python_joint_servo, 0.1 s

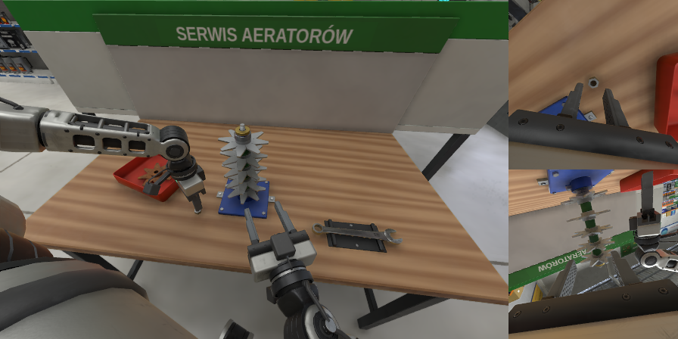R joints 17 18 -77 120 -51 -42 66, 332 125 157, 73 68 0, -68 73 0, 57. L joints 95 78 -120 118 79 -68 17, 340 347 51, 0 0 -100, 42 91 0, 34. Torso joints 381. Base. Head 27 43. Camera 114 37 499, 65 33 -68, 45 -89 0
right.servo_j([0.289, 0.317, -1.341, 2.102, -0.884, -0.730, 1.157])
right.gripper.move(0.057)
left.servo_j([1.659, 1.365, -2.087, 2.061, 1.376, -1.181, 0.298])
left.gripper.move(0.034)
torso.move(0.381)
base.move(0.000, 0.000, 0.000)
head.move(0.467, 0.751)

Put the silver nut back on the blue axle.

left.servo_j([1.611, 1.339, -2.101, 2.034, 1.346, -1.127, 0.310])
left.gripper.move(0.027)
